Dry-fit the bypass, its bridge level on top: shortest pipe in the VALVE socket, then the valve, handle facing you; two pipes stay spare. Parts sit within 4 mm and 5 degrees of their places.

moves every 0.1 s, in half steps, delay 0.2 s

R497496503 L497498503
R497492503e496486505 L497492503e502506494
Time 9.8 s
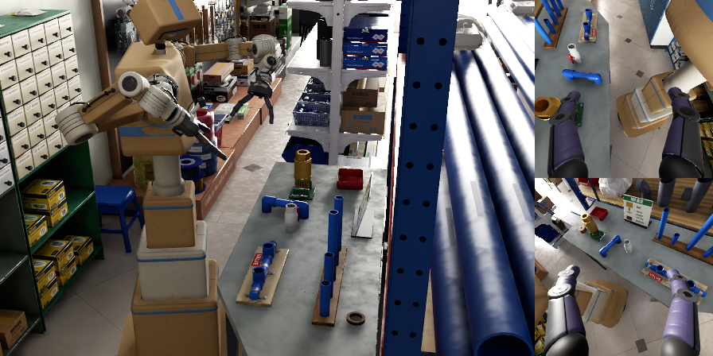C524 R458666681561567542538523410127t500426646i500574647e365644662 L482688805474565428404487524126t500575646i500426647e464646898

R497478503e488458511 L497478503e505508491
R496460502e484436516 L497462500e506502487
R496452502e486432514 L497454500e506492484
R497452503e491434511 L496452502e506486484
R499452502e491432511 L497452503e504480485
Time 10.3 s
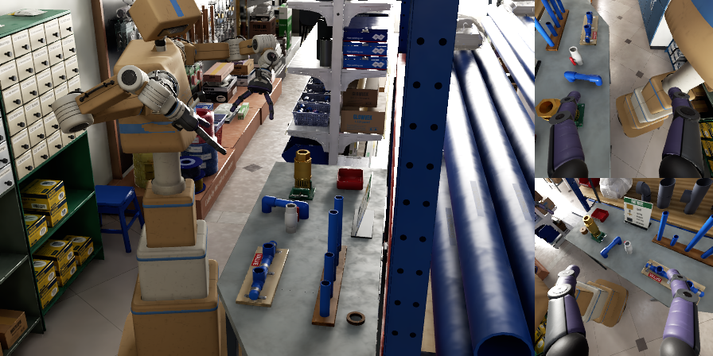C524 R458660681561567542538523410127t500426646i500574647e363636664 L482683805474564428404487524126t500575646i500426647e465646896

R499460502e491438511 L499460502e503482487
R496474502e491448511 L499474502e502490488
Re494470508 L496490502e500502490
hold
hold
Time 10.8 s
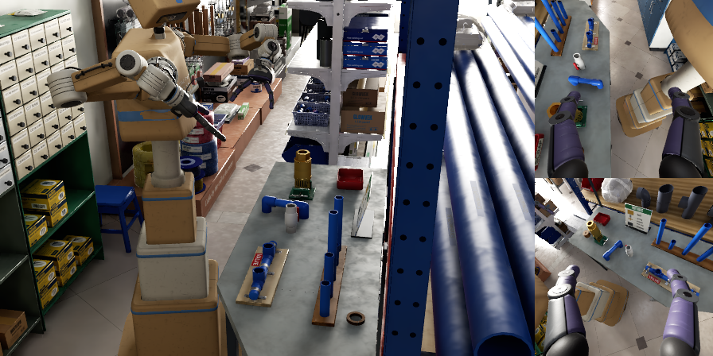C524 R458651681561567542538523410127t500426646i500574647e361620667 L482674805474565428404487524126t500575646i500426647e466642893

hold
hold
B500498499
B500492496
B501484491
B501475486
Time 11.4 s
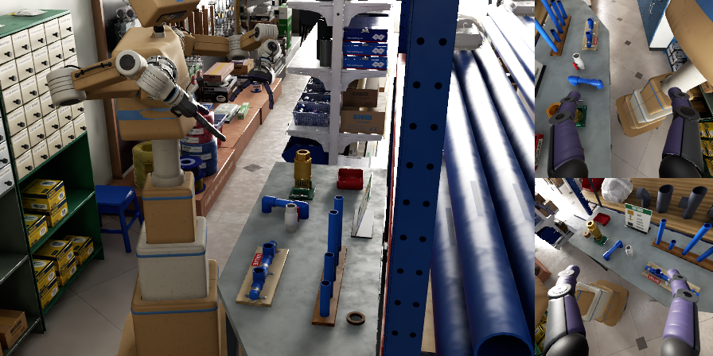C524 R458651680561567542537522410127t500426646i500574647e360619666 L482674805473565428404487524126t500575646i500426647e466643891

B501466481
B501458477
B501453473
B501447470
B502441467
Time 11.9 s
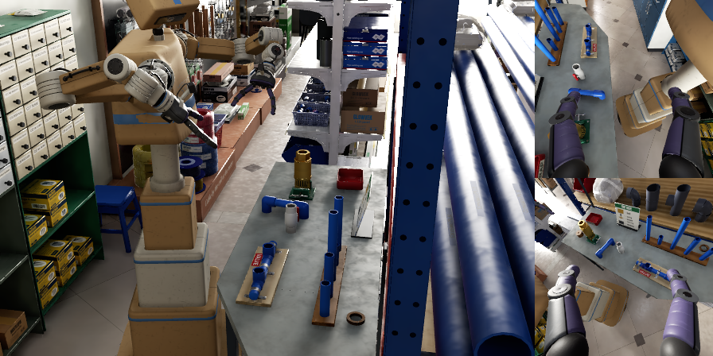C524 R453651664564567539532522408127t500426646i500574647e355619655 L484674786470564430405487529126t500575646i500426647e473643874

B502437465
B501434463
B501433463
B501432462
B501434463
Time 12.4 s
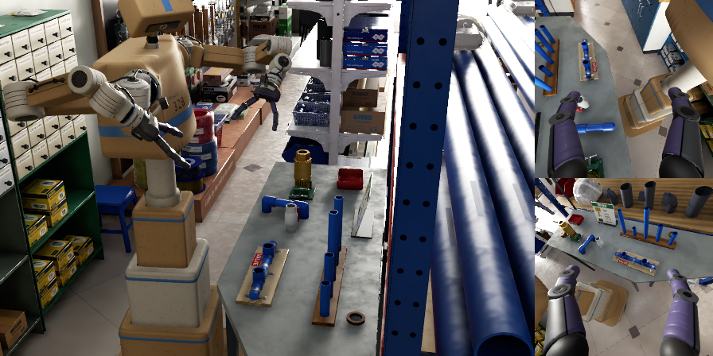C524 R440651628568567531521523405127t500426646i500574647e341619631 L486674746461565434409487540126t500575646i500426647e485643834

B501437465
B501441467
B501446469
B501451472
B501457476
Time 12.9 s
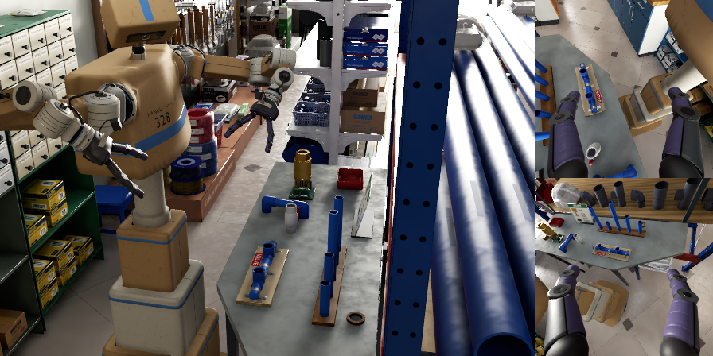C524 R420651590571567522509523403127t500426646i500574647e322619607 L481674701453565440416487552126t500575646i500426647e492643790

R501496506 B501463480
B501473485
B501482490
B500491495
hold
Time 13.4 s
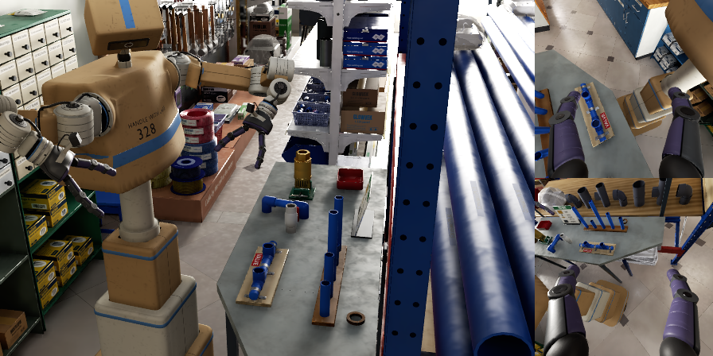C524 R405652568573567516500523403127t500426646i500574647e309619593 L475674673448565444420487559126t500575646i500426647e493643761

hold
hold
hold
hold
hold
